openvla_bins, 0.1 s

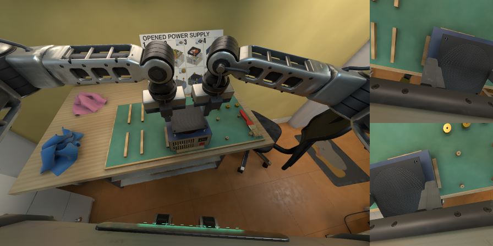R 75 -39 444, -2 49 87, 98 -15 11, 0. L -60 -18 427, -4 48 87, 98 -15 13, 0. Base. Head 3 51. Camera 458, 0 -63 -78

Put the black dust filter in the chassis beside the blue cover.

128 129 129 128 128 128 1 128 128 128 128 128 128 1 128 128 128 128 128
